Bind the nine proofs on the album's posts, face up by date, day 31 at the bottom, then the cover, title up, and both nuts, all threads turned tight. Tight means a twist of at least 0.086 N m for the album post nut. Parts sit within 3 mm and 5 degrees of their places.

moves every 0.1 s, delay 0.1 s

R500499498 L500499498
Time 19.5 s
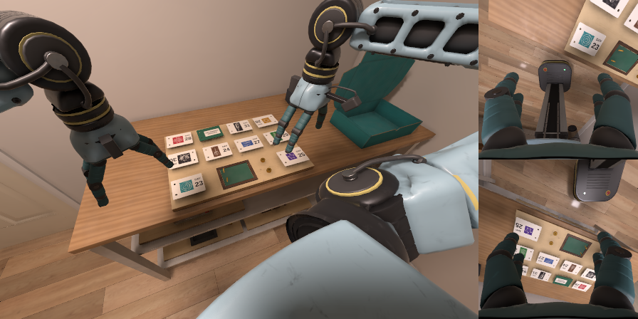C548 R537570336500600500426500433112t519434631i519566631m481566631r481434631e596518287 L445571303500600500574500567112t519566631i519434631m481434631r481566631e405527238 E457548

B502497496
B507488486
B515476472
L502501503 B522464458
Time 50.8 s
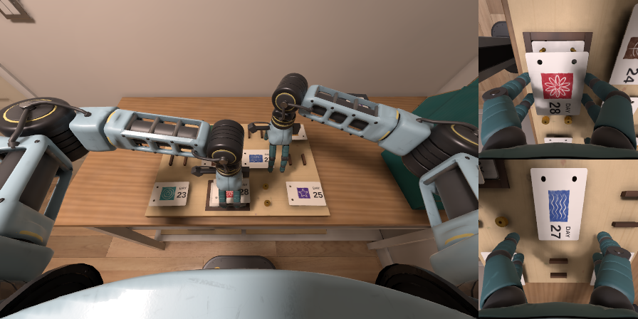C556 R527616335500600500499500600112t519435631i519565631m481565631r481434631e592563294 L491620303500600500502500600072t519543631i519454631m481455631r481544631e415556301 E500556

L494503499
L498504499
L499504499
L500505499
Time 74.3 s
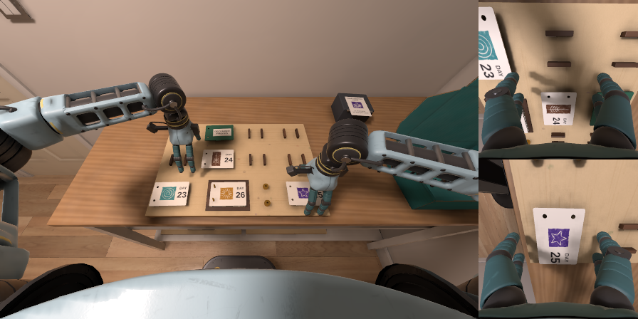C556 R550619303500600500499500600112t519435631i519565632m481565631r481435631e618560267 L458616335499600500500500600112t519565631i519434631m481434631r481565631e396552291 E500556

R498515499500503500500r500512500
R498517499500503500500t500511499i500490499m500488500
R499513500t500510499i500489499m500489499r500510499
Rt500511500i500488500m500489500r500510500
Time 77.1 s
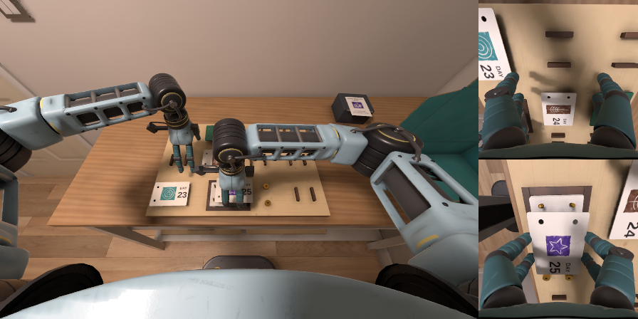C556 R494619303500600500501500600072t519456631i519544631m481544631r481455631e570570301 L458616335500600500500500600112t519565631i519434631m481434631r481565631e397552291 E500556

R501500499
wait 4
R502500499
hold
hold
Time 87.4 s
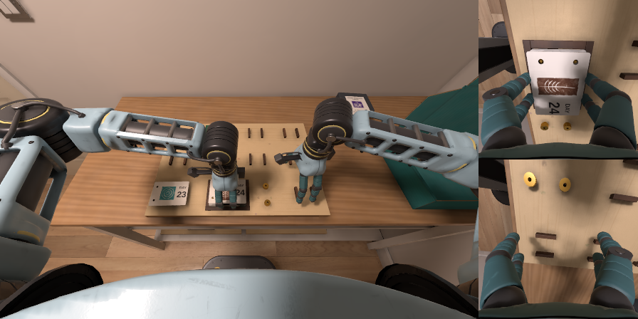C556 R542613309500600500487500599112t519435631i519565631m481566631r481434631e611561277 L490622303500600500500500600072t519544631i519455631m481455631r481543631e414556301 E500556

L499504499
L499504499
L500504499
hold
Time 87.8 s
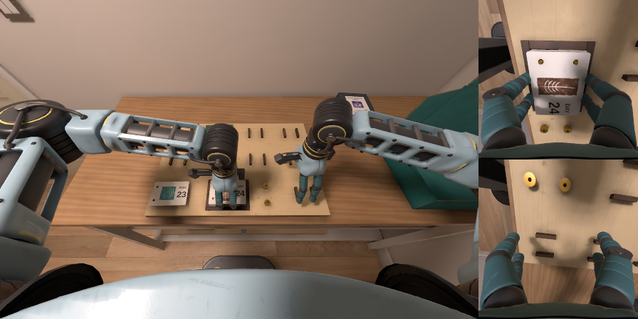C556 R542613309500600500487500599112t519435631i519565631m481566631r481434631e611561277 L490623303500600500500500600072t519544631i519455631m481455631r481543631e414556301 E500556

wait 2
Lt500496500i500507500m500507500r500493500
L499501499501499500500t500499500i500501500m500501500r500499500
Lt500502500i500498500m500498500r500502500
L499500499501500500500t500504500i500496500m500496500r500504500
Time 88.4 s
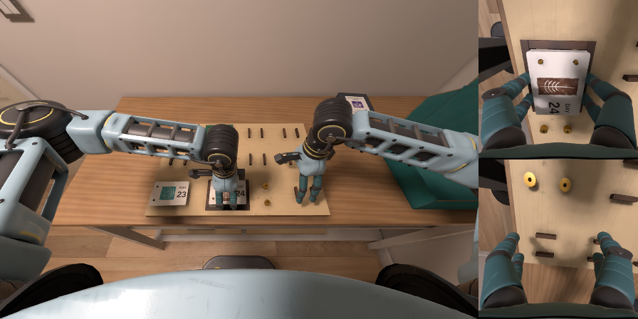C556 R542613309500600500487500599112t519435631i519565631m481566631r481434631e611561277 L490623303500600500499500600075t519545631i519454631m481453631r481545631e414556301 E500556

L500499499500501500500t500511500i500490500m500490500r500511500
L500495499t500519500i500479499m500480499r500521499
L500488499t500515500i500484500m500484500r500518500
L497482499t500510500r500511500
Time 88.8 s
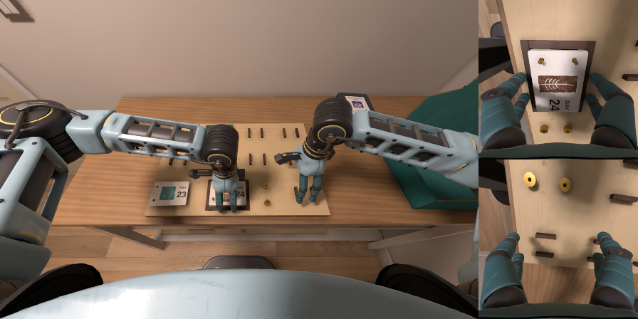C556 R542613309500600500487500599112t519435631i519565631m481566631r481434631e611561277 L490622303500600500500500600108t519562631i519437631m481438631r481561631e414556301 E500556

L484483499
L468488499
L446495498
L430498498
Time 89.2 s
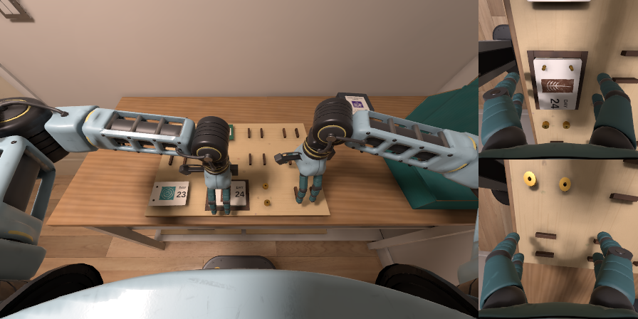C556 R542613309500600500487500599112t519435631i519565631m481566631r481434631e611561277 L481617303500600500500500600112t519565631i519435631m481434631r481565631e405554297 E500556

L420502498e432494446
R499499499 L419503497e437494438
L430503497
L444502497
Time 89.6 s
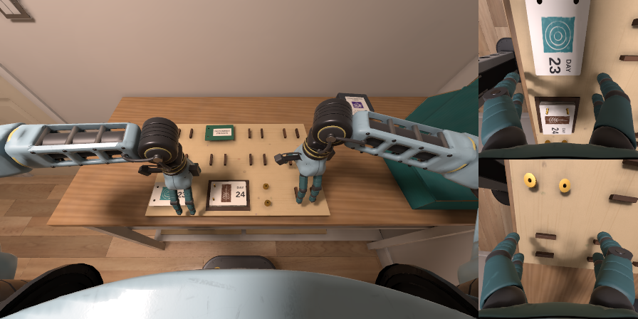C556 R542613309500600500487500599112t519435631i519565631m481566631r481434631e612561277 L456619303501600501500499600112t519565631i519435631m481434631r481565631e384553278 E500556

L463502498
L477502499
L489502499500501501500
hold
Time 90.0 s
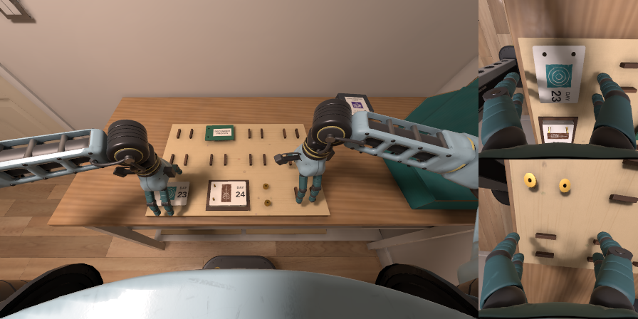C556 R542613310500600500487500599112t519435631i519565631m481566631r481434631e611561277 L445620303501600500500500600112t519565631i519435631m481434631r481565631e378553268 E500556

L499500499
hold
hold
L500507500500499500500t500488500i500512500m500512500r500489500
L499515500
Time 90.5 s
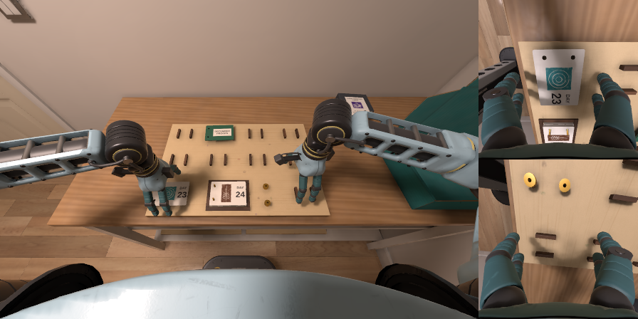C556 R542613310500600500487500599112t519435631i519565631m481566631r481434631e611561277 L445620303500600500500500600110t519563632i519437631m481436632r481563632e378553268 E500556

L499517500t500489500i500512500m500511500r500489500
L499513500t500490499i500511499m500510499r500490499
Lt500489500i500511500m500510500r500490500
Lt500494500i500501500m500506500r500494500
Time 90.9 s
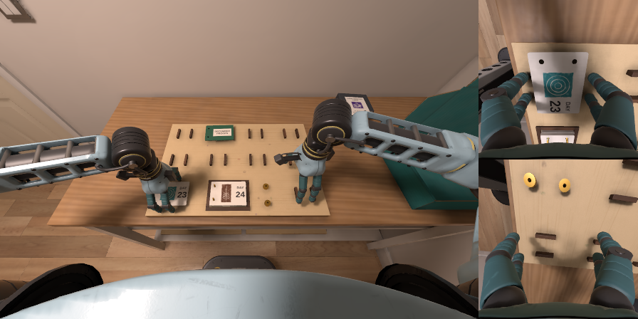C556 R542613310500600500487500599112t519435631i519565631m481566631r481434631e611561277 L445625303500600500500500600080t519547631i519452631m481451631r481549631e378554268 E500556

Lt500497500i500507500m500506500r500494500
Lt500494500i500513500m500511500r500490500
Lt500491500i500517500m500515500r500486500
Li500514500m500513500
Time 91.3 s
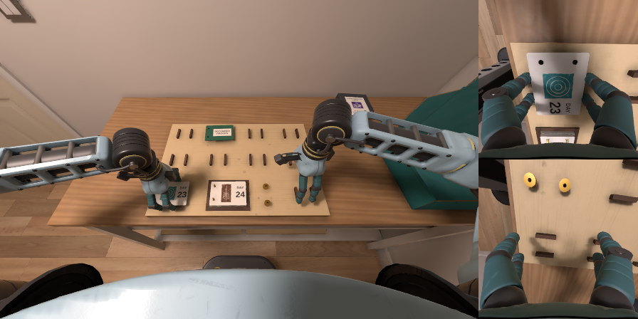C556 R542613310500600500487500599112t519435631i519565631m481566631r481434631e611561277 L445625303500600500500500600072t519544631i519456631m481456631r481545631e378554268 E500556

L500497499t500491500m500511500
L500494499
L500488499
L503483499
L513482499
